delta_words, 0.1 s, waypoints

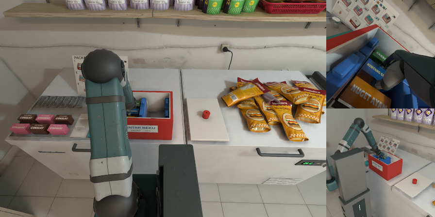R -203 732 631, -12 99 0, 4 0 100, 27, tips 15 17 124, 15 74 125, 7 45 63. Base. Head -90 48. Camera 865, 0 74 67, 100 0 0

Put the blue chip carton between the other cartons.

R up 1 ccw 1 open 3t500498500i500503500m500500500 B500500500 E502500
